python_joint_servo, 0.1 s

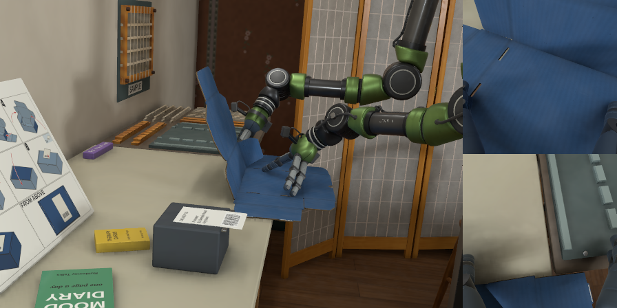R joints 5 1 88 42 -70 68, 574 -194 820, 47 -6 -88, -3 -100 4, 126, tips 0 -102 127, 12 102 129, -12 102 129. L joints -43 -14 96 -22 -32 152, 444 26 804, 60 28 -75, 37 -93 -5, 126, tips 0 105 125, 12 -103 129, -12 -102 129. Torso joints 692. Base. Camera 378 1385 1209, 13 -96 -24, -99 -14 6
right.servo_j([0.083, 0.022, 1.540, 0.733, -1.228, 1.196])
right.gripper.move(0.126)
right.move_thumb(0.000, -0.102, 0.127)
right.move_index(0.012, 0.102, 0.129)
right.move_middle(-0.012, 0.102, 0.129)
left.servo_j([-0.756, -0.239, 1.670, -0.382, -0.565, 2.649])
left.gripper.move(0.126)
left.move_thumb(0.000, 0.105, 0.125)
left.move_index(0.012, -0.103, 0.129)
left.move_middle(-0.012, -0.102, 0.129)
torso.move(0.692)
base.move(0.000, 0.000, 0.000)

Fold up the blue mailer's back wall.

right.servo_j([0.119, 0.079, 1.509, 0.665, -1.351, 1.266])
right.move_thumb(0.000, -0.107, 0.121)
right.move_index(0.012, 0.102, 0.128)
right.move_middle(-0.012, 0.102, 0.128)
left.servo_j([-0.766, -0.219, 1.639, -0.393, -0.605, 2.637])
left.move_thumb(0.000, 0.104, 0.125)
left.move_index(0.012, -0.102, 0.129)
left.move_middle(-0.012, -0.103, 0.128)
